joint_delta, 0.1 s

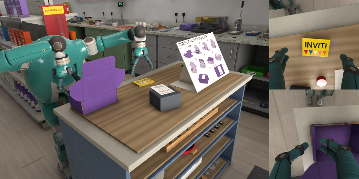R joints 122 65 -66 101 106 -96 -24, 509 -126 116, -1 10 -99, -1 99 10, 29, tips 0 -24 145, 12 22 146, -12 22 146. L joints 107 90 -58 102 102 -100 -60, 507 344 102, 1 0 -100, 16 99 0, 126, tips 0 79 143, 12 -77 145, -12 -78 145. Torso joints 322. Base. Camera 1403 -489 513, -70 59 -41, 67 74 -5

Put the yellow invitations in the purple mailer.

R506500502499503496501501t500500500i500501500m500500500 L496502502501498504499500t500500500i500500500m500500500 T496 B500500500
